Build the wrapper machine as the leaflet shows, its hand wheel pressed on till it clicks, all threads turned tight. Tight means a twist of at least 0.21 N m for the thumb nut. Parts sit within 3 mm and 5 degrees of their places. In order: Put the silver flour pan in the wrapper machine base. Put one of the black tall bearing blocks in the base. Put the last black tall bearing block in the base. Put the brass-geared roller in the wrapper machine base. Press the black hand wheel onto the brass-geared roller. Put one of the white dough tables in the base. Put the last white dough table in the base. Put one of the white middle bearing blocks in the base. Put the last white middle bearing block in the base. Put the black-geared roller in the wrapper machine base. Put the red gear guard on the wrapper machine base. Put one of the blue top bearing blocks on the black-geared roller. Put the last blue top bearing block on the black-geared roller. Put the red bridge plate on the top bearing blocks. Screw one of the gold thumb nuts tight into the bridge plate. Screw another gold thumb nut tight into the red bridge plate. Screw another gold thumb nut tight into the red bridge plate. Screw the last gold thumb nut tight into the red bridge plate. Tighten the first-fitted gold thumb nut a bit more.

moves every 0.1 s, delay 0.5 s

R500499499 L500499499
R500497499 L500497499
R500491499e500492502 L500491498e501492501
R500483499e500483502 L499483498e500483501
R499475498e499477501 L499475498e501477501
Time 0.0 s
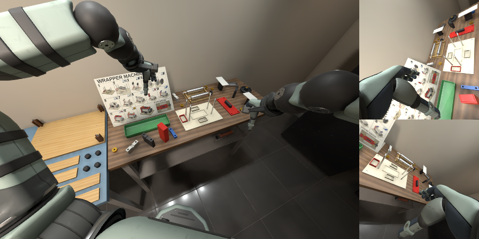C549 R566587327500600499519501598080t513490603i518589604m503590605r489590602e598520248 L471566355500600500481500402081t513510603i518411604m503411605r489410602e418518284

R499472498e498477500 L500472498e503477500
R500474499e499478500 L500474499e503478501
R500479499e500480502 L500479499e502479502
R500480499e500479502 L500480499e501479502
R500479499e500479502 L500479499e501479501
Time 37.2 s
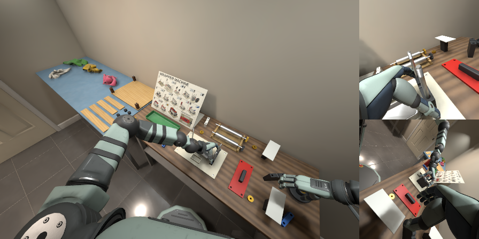C549 R605630271500600500419500559057t512504605i518574606m503574605r489574602e602521238 L550658322545583467440501420081t513511603i520413605m505411605r492466555e450586318

Rr500500492
Rr500500497
hold
Rr500500499
hold
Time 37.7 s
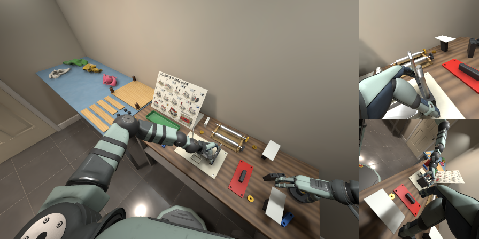C549 R605630271500600500419500559080t512490603i520589604m505589606r492533561e602521238 L550658322546583467440501420081t513509604i520412605m505411605r492466555e450586318

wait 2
R499500500500503500500e501501504 L499497499
R501501502499508501500e502503507 L499492499e498498500
R504505505497518503500e503507511 L499480499e496490501
R507509508496529506500e506510509 L499468499e495481503
R509511511495539508500e509512508 L499456499e495472503
R511512513495544509500e511512502 L498452499e494469502
R512513513497546510500e512512494 L492454498500501501500e491469500
R511513512499546511500 L484461497501502502500e486473499
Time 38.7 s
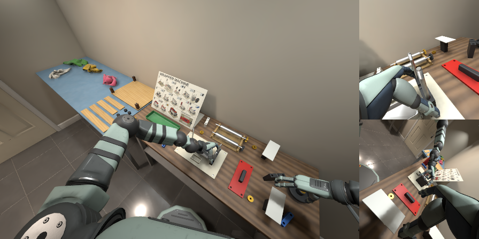C549 R605630272499600499422500563080t513490603i520588605m506590605r492533556e602522240 L550657322546583467440501420081t513509604i520412605m505411605r492466555e449586318

R510512512501546511500 L468473496503504503500
R510512512502546511500e509513503 L452485494504507504500
R509513512504546510500e508515506 L441495493504509505500
R509513512506546509500 L436498493504510506500
R510513511508547508500 L436500492505510506500
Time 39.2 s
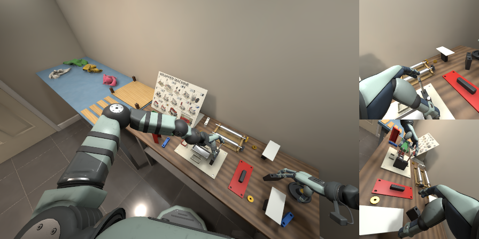C549 R611637278482598497481499598080t513490603i520588605m506590605r492533556e607528241 L549636322545583467440501420081t513509604i520412605m505411605r492466555e445572318

R510513510509546507500 L438500491506509506500
R508512509509541505500 L444500491505508505500
R507510508508535503500 L450499493504508505500e460502474
R506509508508532502500 L449500494505508505500
R504506507507526502500 L444500494506508505500
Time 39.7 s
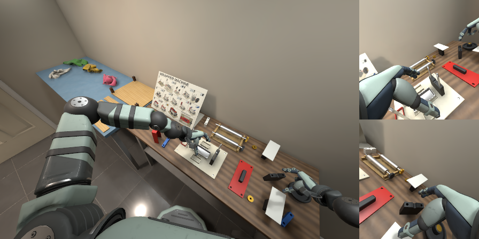C549 R616644286470592524561500579080t513490603i520588605m506590605r492533556e613535239 L524628320534588468430501428081t513509604i520412605m505411605r492466555e424562314

R503503505505519501500e501514514 L438500492506509505500
R502500501503511500500e497506516 L436499491506509504500
R501499499 L436500491507509504500
L436500491507510505500
L437500491507510505500
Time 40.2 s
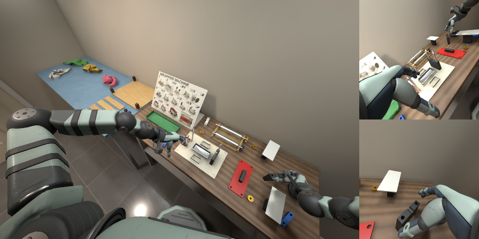C549 R622650292490585552598500519080t513490603i520588605m506590605r492533556e617545243 L494629317521594473420501440081t513509604i520412605m505411605r492466555e399562300

L437500492507509504500
L436500493507509504500
L435500493507509504500
L438500492507509504500
L445500493506508504500e499503479
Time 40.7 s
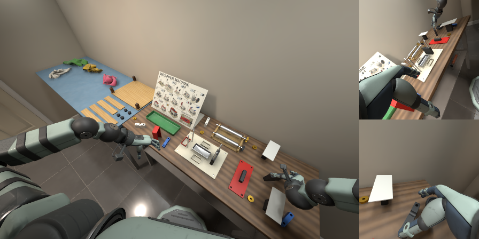C549 R623651294499582558600500501080t513490603i520588605m506590605r492533556e618548248 L464629314511598482412501452081t513509604i520412605m505411605r492466555e379570273

L456500494505506503500e498492485
L472499497503504502500e499490492
L487499499
L496499499500501501500
hold
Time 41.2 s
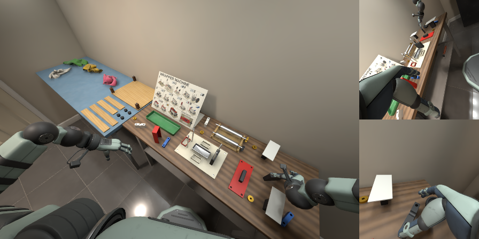C549 R623651294499582557600500501080t513490603i520588605m506590605r492533556e618548248 L427629311503600495405502470081t513509604i520412605m505411605r492466555e374583251

hold
hold
hold
hold
R501500499 L502500500
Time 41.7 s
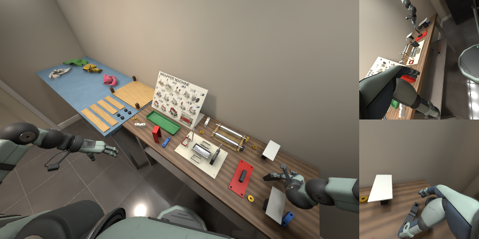C549 R623651294499582557600500501080t513490603i520588605m506590605r492533556e618548248 L414629310501600500403501476081t513509604i520412605m505411605r492466555e374580246

hold
hold
hold
hold
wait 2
R501499499
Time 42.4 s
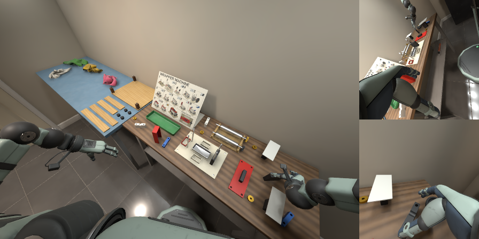C549 R623651294499582557600500501080t513490603i520588605m506590605r492533556e618548248 L414630310500600500403500476081t513509604i520412605m505411605r492466555e374580247

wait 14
R500502499
R500505499
R500512499
R500518499500499501500
R500519500
R500517499
R500511499
R500506499
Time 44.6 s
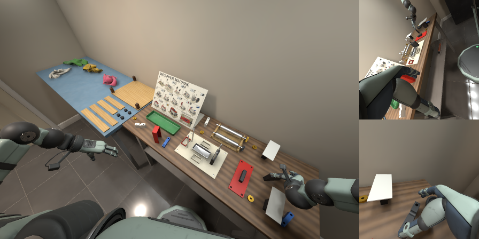C549 R623653294499582557600500501080t513490603i520588605m506590605r492533556e618549248 L414630310500600500403500476081t513509604i520412605m505411605r492466555e374580247

hold
hold
hold
hold
hold
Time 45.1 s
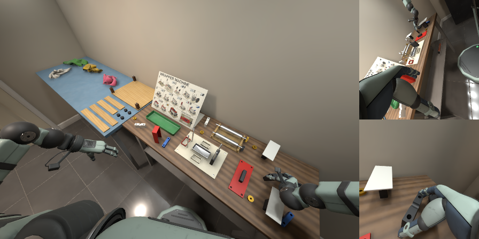C549 R623661294498582557600501501080t513490603i520588605m506590605r492533556e618556252 L414629310500600500403500476081t513509604i520412605m505411605r492466555e374580246

Ri500502499
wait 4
Ri499504499
hold
Ri500502499
hold
Rt500507502i501494502m500498500
Rt500510502i500491502m500495500
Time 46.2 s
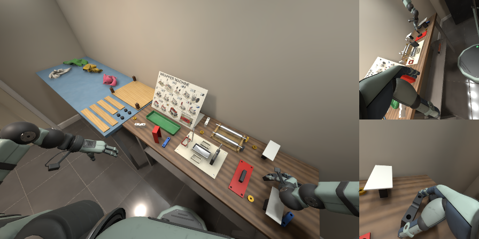C549 R623661294498582557600501502080t513490603i520587605m506590605r492533556e618557253 L414629310500600500403500476081t513509604i520412605m505411605r492466555e374580247

Rt500509501
Rt500501500i500495500m500495500
Ri500501500m500495500
Rm500495500
Rm500495500
Rt500508501i500496500m500497500
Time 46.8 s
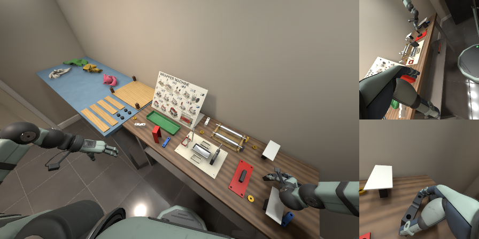C549 R623661294498582557600501502079t513494604i520585605m505588605r492533556e618557252 L414629310500600500403500476081t513509604i520412605m505411605r492466555e374580247

Rt500523502i499489502m500492500r500500498
Rt501536499i499483501m500485499
Rt501538497i499482501m500482498r500500497
R500499499i499481501
R500497499r500500498
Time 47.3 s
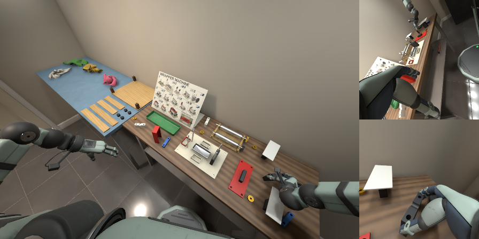C549 R623661294498582557600501502074t513495604i520583606m505581605r492533556e618557252 L414629310500600500403500476081t513509604i520412605m505411605r492466555e374580247

R500490499m499481498r500500498
R500481498t502536497r500500498
R500469499
R500460499r500500498
R499455499e486459488
R495455501500499500500e481458492
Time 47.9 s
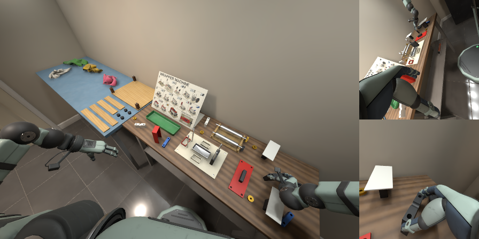C549 R623661294498582557600501502070t512499605i520582606m506582605r492534552e618556252 L414629310500600500403500476081t513509604i520412605m505411605r492466555e374580246

R485461507500496500500r500501498e478464501
R473469513500493500500e476472512
R462479519500491500500e471479527
R454485523501489500500
R450487525501488499500r500501499
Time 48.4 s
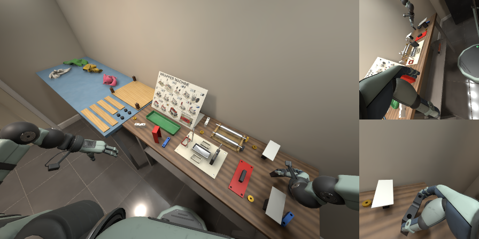C549 R623642294498582557600501502070t512499605i520582606m505582605r492534549e615541246 L414629310500600500403500476081t513509604i520412605m505411605r492466555e374580247

R448488525500487500500
R447488524500487500500
R449488523500488500500
R449488523500488500500
R450488524501487500500
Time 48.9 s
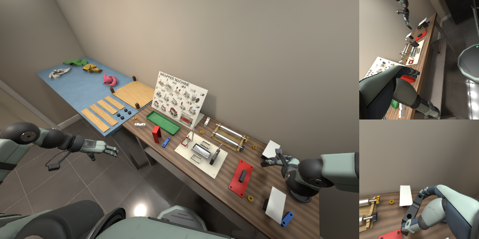C549 R605629303489582557599501517070t512499605i520582606m505582605r492535547e601527254 L414630310500600500403500476081t513509604i520412605m505411605r492466555e374580247

R450487524501487500500
R451487524500488500500
R451487524500488501500
R451487524500488501500
R451487524501487500500e484500502
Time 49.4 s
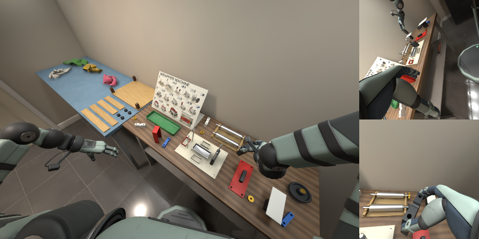C549 R577623317477582552592500539070t512499605i520582606m505582605r492535547e577520270 L414630310500600500403500476081t513509604i520412605m505411605r492466555e374580246

R450487524501487500500e484502504
R450488524500488500500e484503505
R451488523500488500500
R455492521500488500500
R462497518501490500500
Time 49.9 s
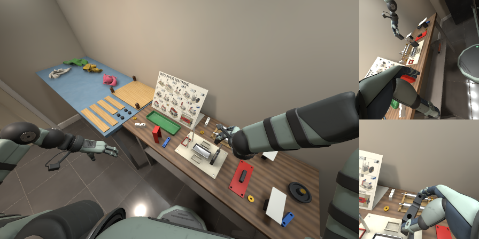C549 R550617331466582546581500559070t512499605i520582606m505582605r492535547e562517271 L415630310500600500403500476081t513509604i520412605m505411605r492466555e374580246

R474508513501493500500
R486517507
R495518502500499501500
R500513499t503535497r500501500
R501506498
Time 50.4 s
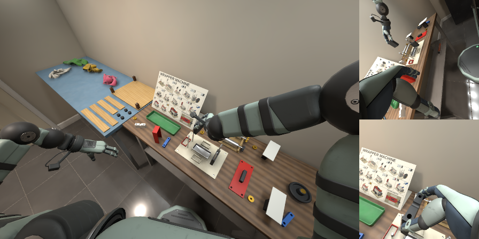C549 R524612344457582537565500576070t512499605i520582606m505582605r492535547e554518273 L415630310500600500403500476081t513509604i520412605m505411605r492466555e374580246

R501502498
hold
hold
hold
hold
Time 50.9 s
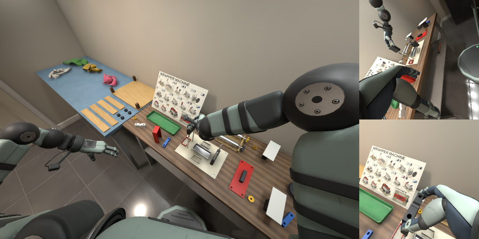C549 R518620347455582535562500579070t513499605i520582606m505582605r492536547e549524279 L415630309500600500403500476081t513509604i520412605m505411605r492466555e374580246

hold
hold
hold
R502498498
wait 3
R501500498
R501502498500499499500
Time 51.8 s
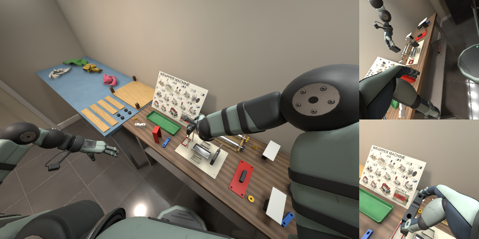C549 R518620347455582535562500579070t513499605i519582606m505581605r492536547e549525280 L415630310500600500403500476081t513509604i520412605m505411605r492466555e374580246

R501506498500498499500
R501508498
R501509498501499500500
R501508498t501535497m500481498
R501505498
R501502498
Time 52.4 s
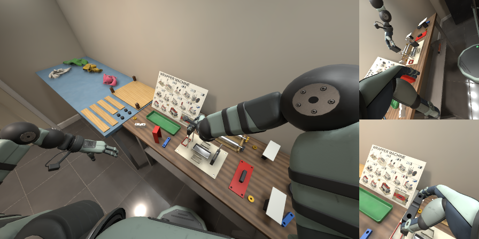C549 R518621347455582535561500579070t513499605i519582606m505581605r492536547e549525280 L415630310500600500403500476081t513509604i520412605m505411605r492466555e374580246

hold
hold
hold
R501501499
R501502499
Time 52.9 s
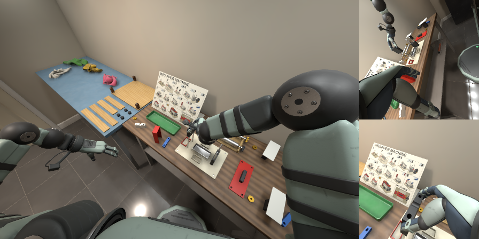C549 R518625346455582535560499580070t513499605i520582606m505581605r492536547e549528282 L415630310500600500403500476081t513509604i520412605m505411605r492466555e374580246

R501505499
R501507498
R500507498
R500506499
hold
R501500499
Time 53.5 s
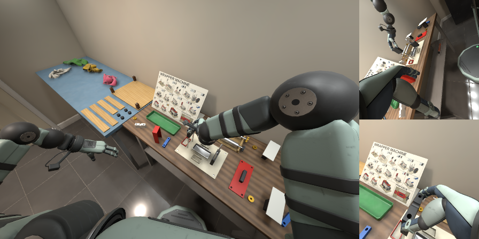C549 R518626346455582535560499580070t513499605i520582606m505581605r492536547e549528283 L415630310500600500403500476081t513509604i520412605m505411605r492466555e374580246

hold
hold
hold
R501499499
hold
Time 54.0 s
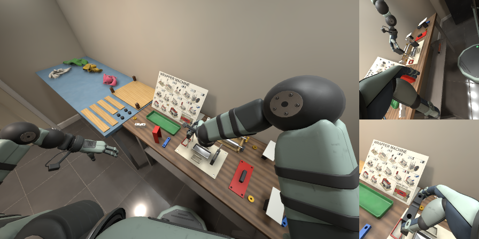C549 R518629346455582535560499580070t513499605i520582606m505581605r492536547e548531284 L415630310500600500403500476081t513509604i520412605m505411605r492466555e374580246

hold
hold
R501499499
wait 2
R501501499
R501505499
R501512499
R501518499
R501522498e500521512
R501524499e506525514
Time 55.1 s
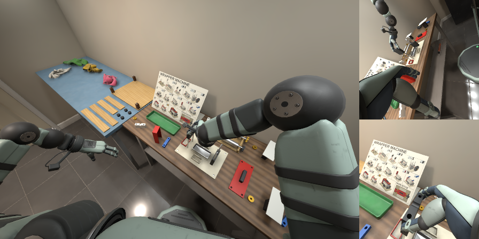C549 R518629346455582535560499580070t513499605i520582606m505581605r492536547e548531285 L415630310500600500403500476081t513509604i520412605m505411605r492466555e374580246

R501525499e504526513
R502525498e499524511
R501525498500500499500e497522509
R501525499e502526510
R501524499e507527509
